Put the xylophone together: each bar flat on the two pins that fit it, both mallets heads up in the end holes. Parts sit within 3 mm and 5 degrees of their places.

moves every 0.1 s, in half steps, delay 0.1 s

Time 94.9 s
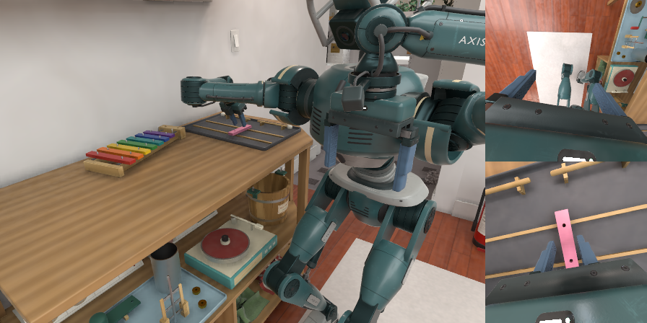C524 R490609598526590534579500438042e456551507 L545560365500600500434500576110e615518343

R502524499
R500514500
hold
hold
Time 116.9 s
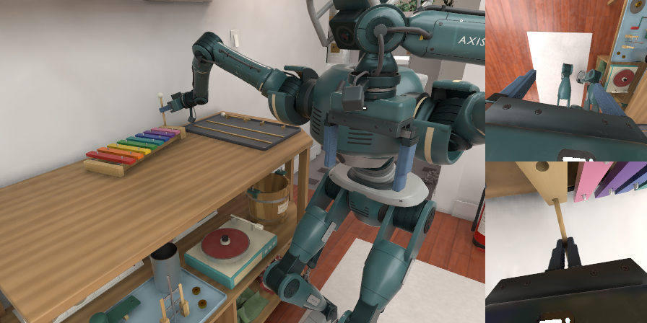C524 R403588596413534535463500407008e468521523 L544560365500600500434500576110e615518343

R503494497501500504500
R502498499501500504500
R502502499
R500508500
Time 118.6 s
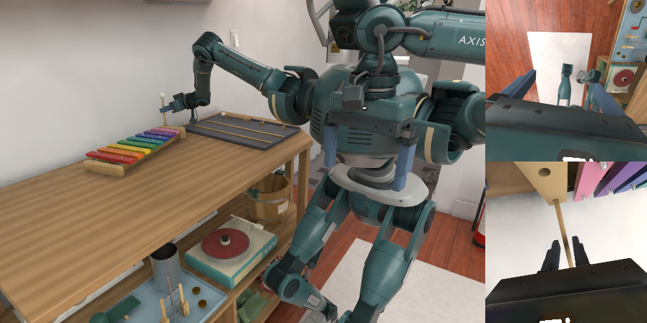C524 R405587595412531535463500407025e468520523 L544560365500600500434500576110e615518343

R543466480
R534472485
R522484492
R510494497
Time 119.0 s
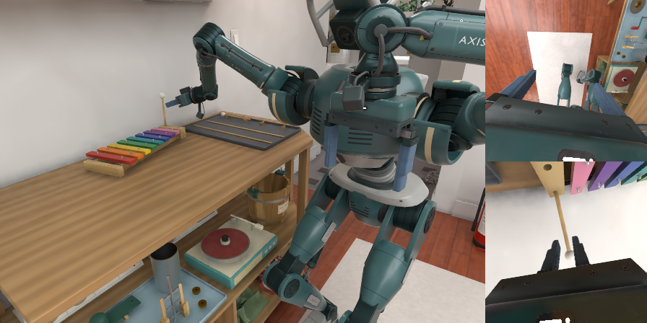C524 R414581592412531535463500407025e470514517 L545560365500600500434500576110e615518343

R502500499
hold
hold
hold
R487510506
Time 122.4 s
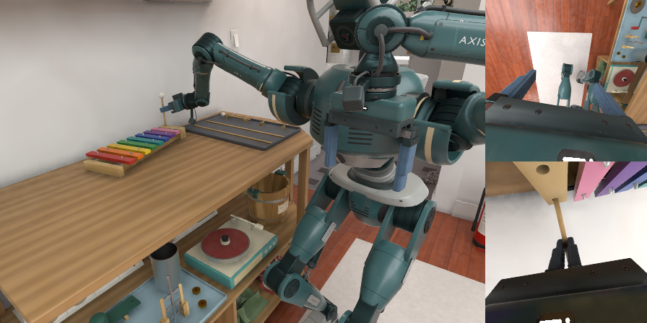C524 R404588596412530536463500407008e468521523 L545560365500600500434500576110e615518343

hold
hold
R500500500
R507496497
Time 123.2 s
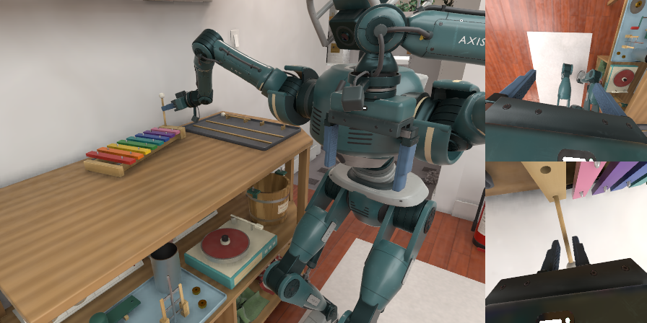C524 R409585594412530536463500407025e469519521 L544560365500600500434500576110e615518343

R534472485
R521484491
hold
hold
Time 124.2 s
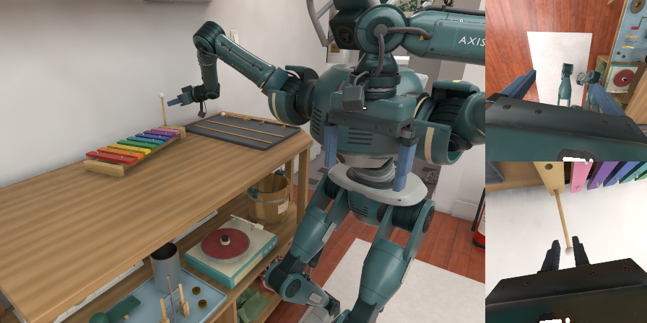C524 R416580592412530536463500407025e471513517 L545560365501600501434500576110e615518344

B455491500
B446489500
B440487500
B437487500
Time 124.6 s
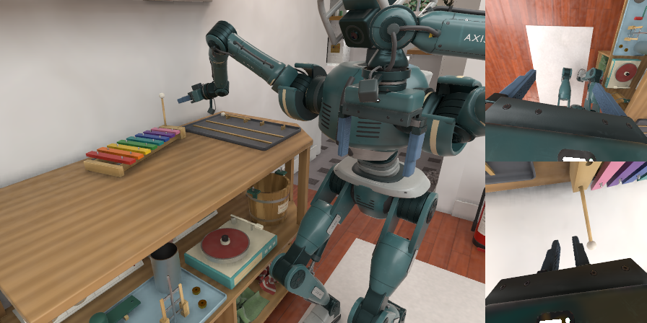C524 R426580606412530536463500407025e482513531 L555560379501600501434500576110e626518357

B437487500
B440488500
B447489500
B456491500
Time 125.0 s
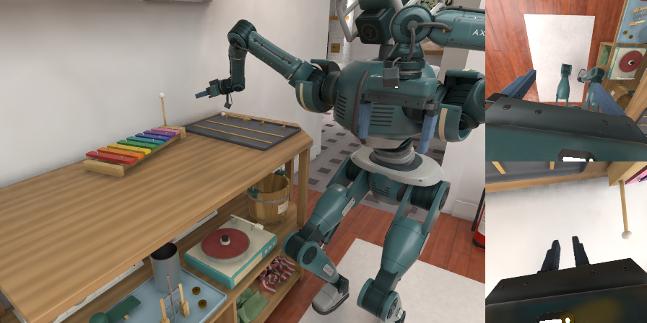C524 R443580627412530536463500407025e498513552 L572560401500600500434500576110e642518379

B467493500
B480495500
hold
hold
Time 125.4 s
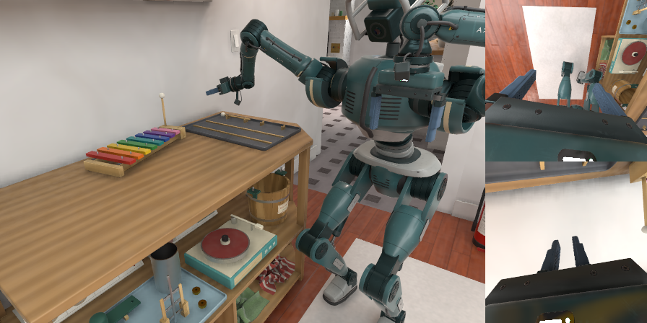C524 R452580640412530535463500407025e507513565 L581560413500600500434500576110e652518391

hold
hold
R501500502499500498500
hold
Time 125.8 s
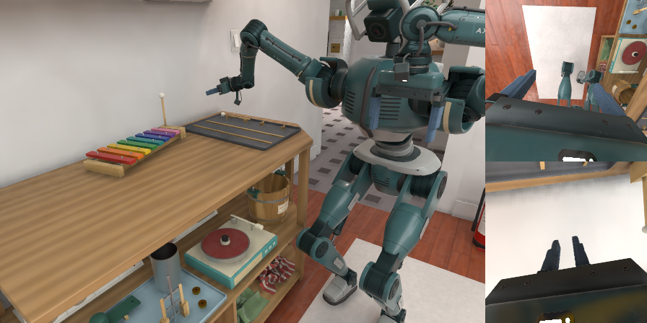C524 R452580639412530536463500407025e507513565 L581560413500600500434500576110e651518391

hold
hold
R505502503495500494500
R509504505490500485500
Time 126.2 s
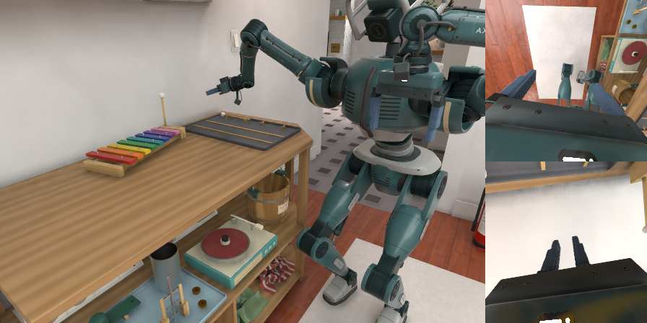C524 R452580639412531535463500407025e507513565 L581560413500600500434500576110e651518391

R513506507484500477500
R518508509481502469500
R523512512478502466500
R524512511478504466511
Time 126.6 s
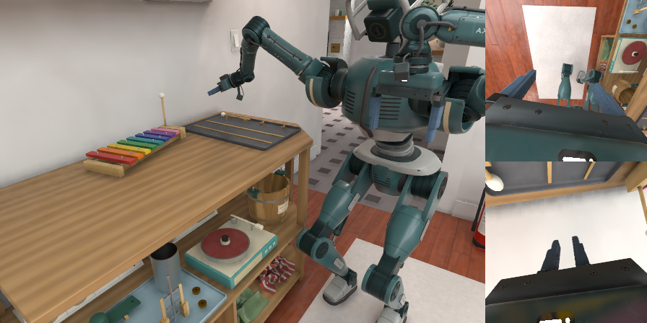C524 R454581641418548532462496408025e509510564 L581560413500600500434500576110e651518391

R524514511478504466500
R523514510480504465512
R524518511480504465500
R527520511480506465500
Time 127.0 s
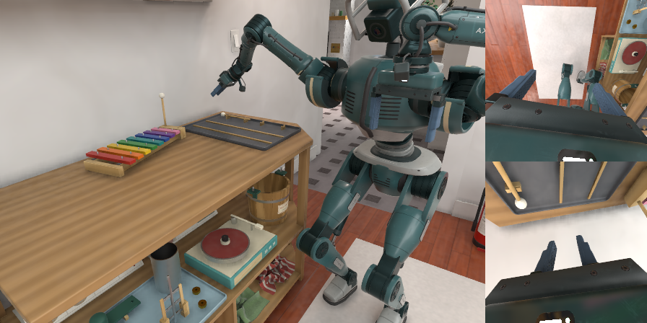C524 R459583643433570524458491410040e510509566 L581560413500600500435500576110e651518391

R529522510480506465500
R529522510480506465500
R529522510481506464500
R527522511482506465500
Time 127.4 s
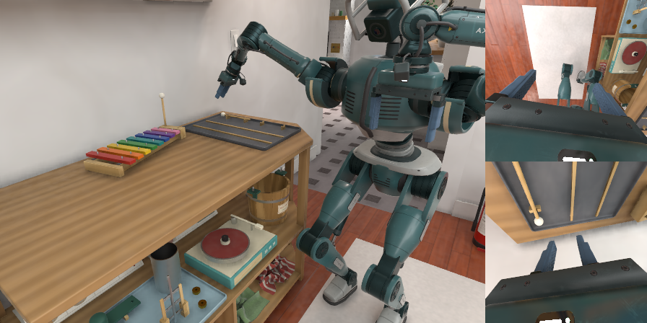C524 R465587645453587515452489413040e506516568 L581560413500600500434500576110e651518391

R526524510482506465500
R528526509482508465500
R529526510484508464500
R527526511484506464500
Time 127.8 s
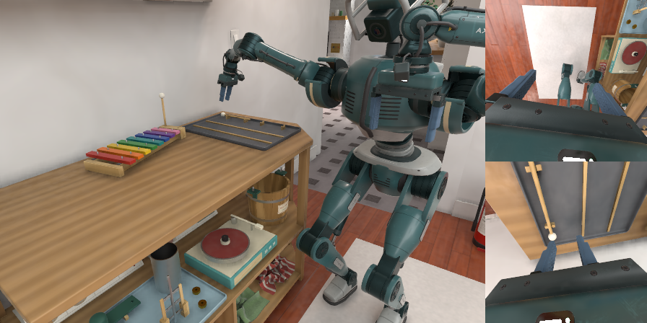C524 R470592648478597505446492416040e504525575 L581560413500600500434500576110e651518391

R526528510484506464500
R526530510485506466500
R522534508487506472500
R518540506491504479500
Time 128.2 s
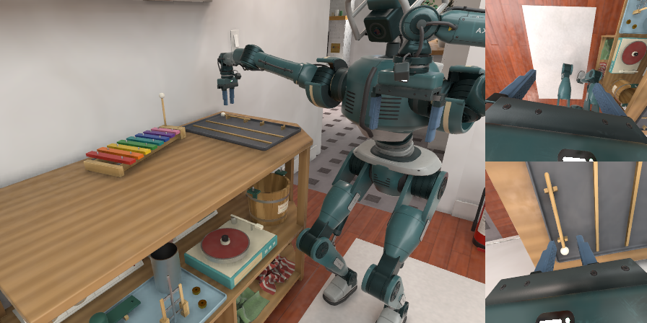C524 R476598650504600494440497420040e505537585 L581560413500600500434500576110e651518391

R510536502496502488500
R503528500
R500518500
hold
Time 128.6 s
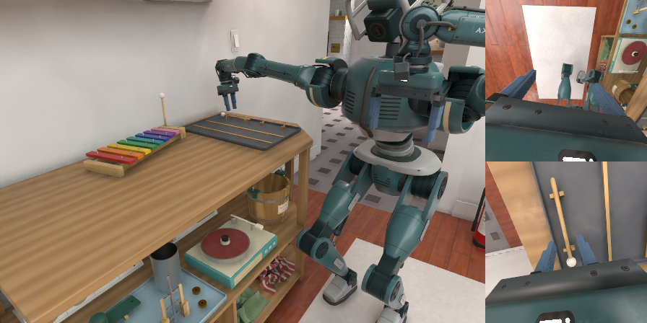C524 R478605650514598490439500421040e508544592 L581560413500600500434500576110e651518391

hold
R497500500
hold
hold
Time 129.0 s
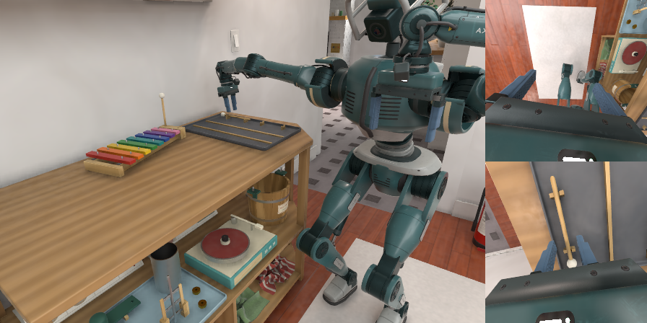C524 R478607651513599490439500421040e508544592 L581560413500600500434500576110e651518391

hold
R500514500500502500486
R500526503499502498481
R501532502
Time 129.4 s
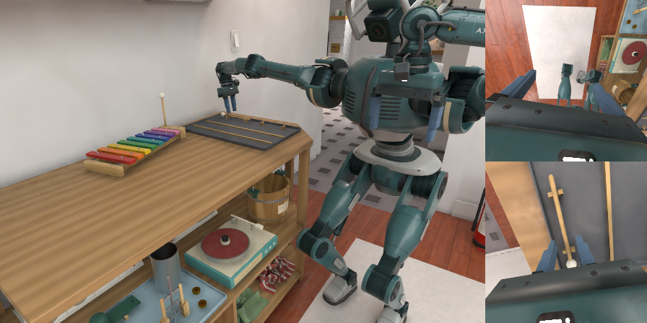C524 R478609650514599489438500422032e508545592 L581560413500600500434500576110e651518391

R503530500
R505526496
R505522496
R503514497
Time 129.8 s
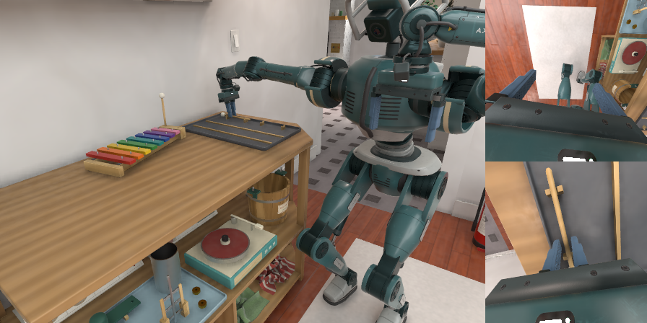C524 R479615650514598489438500422021e508548593 L581560413500600500434500576110e651518391

hold
R500500500
R500500500500500500479
hold
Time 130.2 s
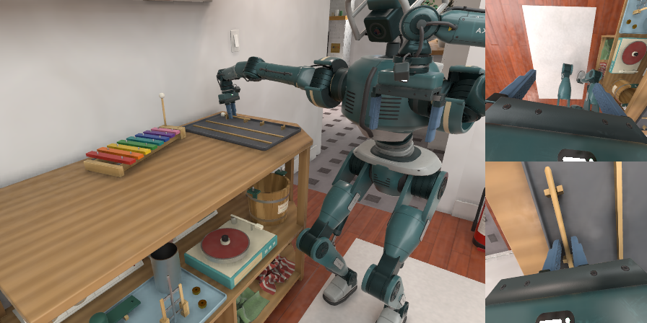C524 R479616650514598489438500422021e508548592 L581560413500600500434500576110e651518391

R500500500
hold
R500496500
R500476500
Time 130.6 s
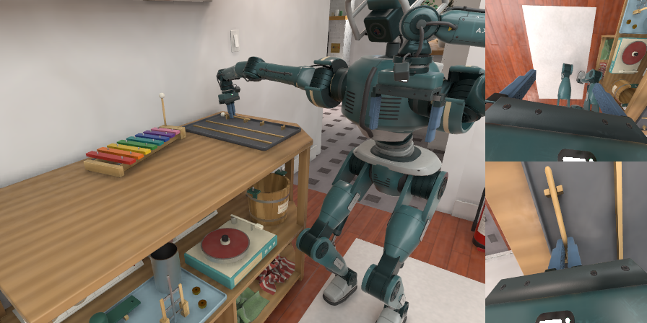C524 R479616650514598489438500422008e508548592 L581560413500600500434500576110e651518391

R499452498
R495424494498498504500
R488410489499496508500
R474414474498492520500
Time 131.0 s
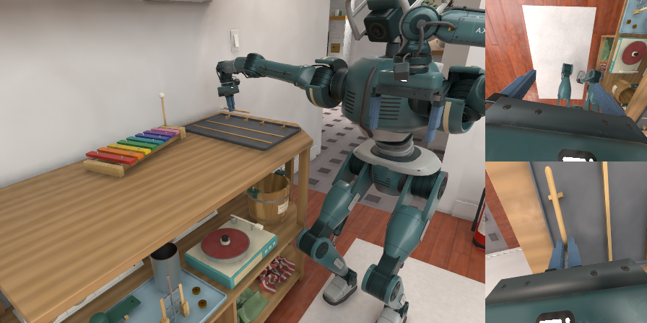C524 R478604650512599488439498421008e507544591 L581560413500600500434500576110e651518391

R463428460497488528500
R458444454496486534500e492432452
R455454454496484534500
R455460454498484532500
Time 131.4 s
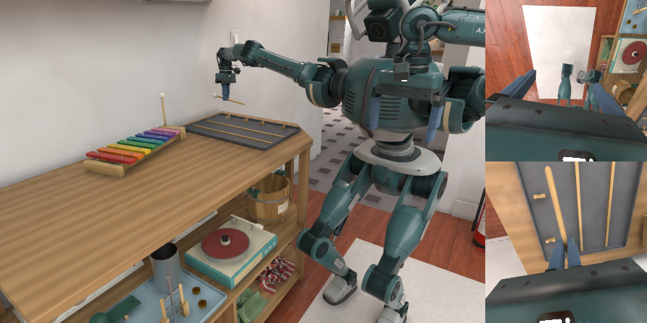C524 R471590642492599487447485416008e505531582 L581560413500600500434500576110e651518391

R455464454499486534500
R455466454500486536500
R455468454502486534500
R455472454502486534500
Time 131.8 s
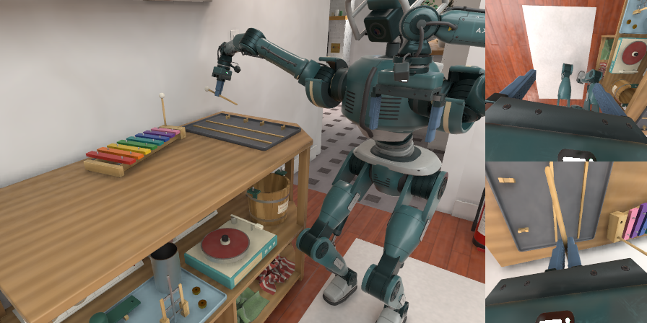C524 R462582632470594485462474411008e506520573 L581560413500600500434500576110e651518391

R455476454503486536500
R456478455505486535500
R457478453506488536500
R457480453506488536500
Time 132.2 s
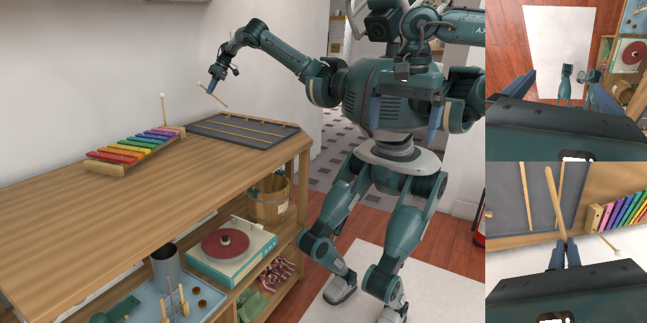C524 R452577622449584483479469407008e508512566 L581560413500600500434500576110e651518391

R458484454508488535500
R456486455509490534500
R458488454510490535500e521474491
R458488454512490537500
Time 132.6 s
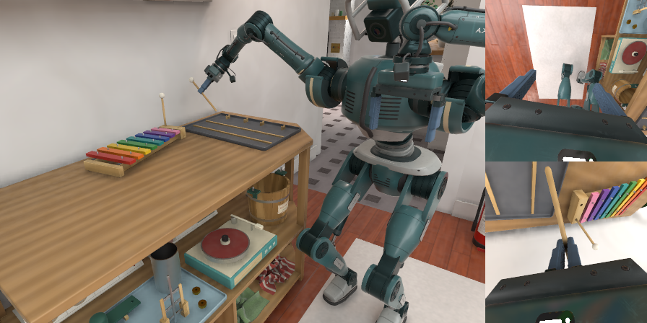C524 R443574613430570483494471404008e511506561 L581560413500600500434500576110e651518391

R459490456510492535500
R458492454510494535500
R461494455512494537500
R462496456513494536500
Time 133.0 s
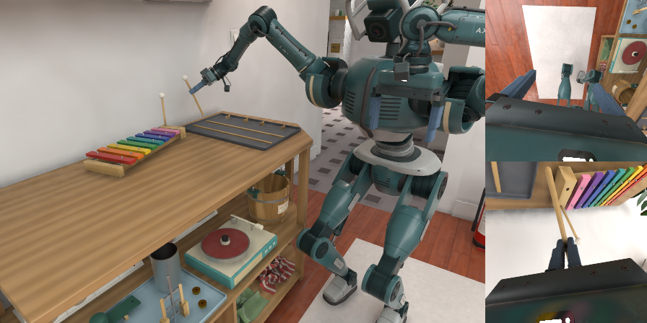C524 R435572603416551484506479402008e515502560 L581560413500600500434500576110e651518391

R462498456513496536500
R461500455515498534500
R463500458515498534500
R468504464514498530500
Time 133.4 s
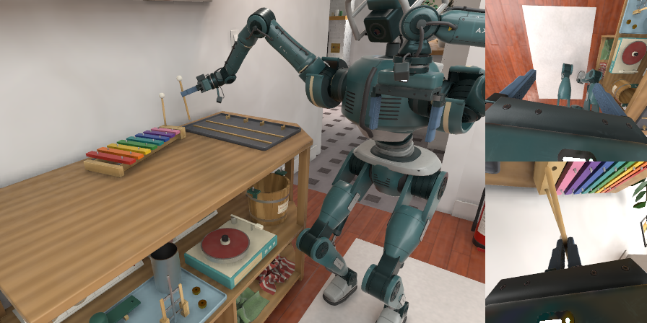C524 R427572593406530486512491401008e514503560 L581560413500600500434500576110e651518391

R476510473510500525500
R487514484506500513500
R496516495
R500510500
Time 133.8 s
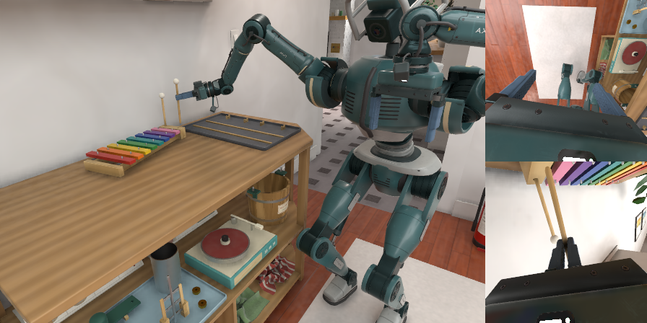C524 R422574589402518487514500401008e510508560 L581560413500600500435500576110e651518391

R500506500
R500502500
R500502500
hold
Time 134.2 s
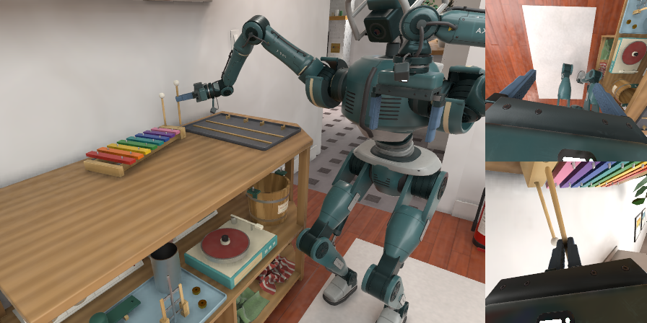C524 R422576589403518486514499401008e509509560 L581560413500600500434500576110e651518391

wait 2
R492506499
R483512498502500499500
R480514498
R486514498502500499500
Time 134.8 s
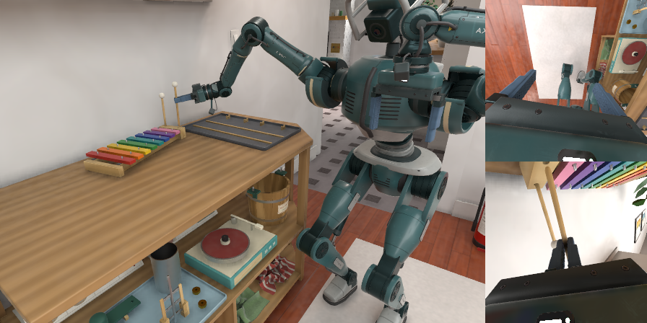C524 R420577588403518486514500401008e508510561 L581560413500600500434500576110e651518391

R494516499
R498518501
R500526500
R500536500
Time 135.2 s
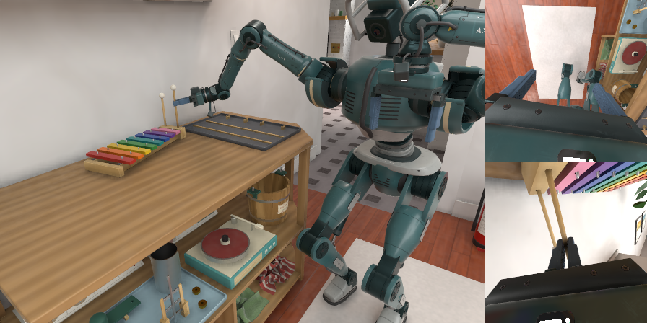C524 R419581588403519486514500401008e506513561 L581560413500600500434500576110e651518391

R502540499
R500534497
R500526497
R502518499
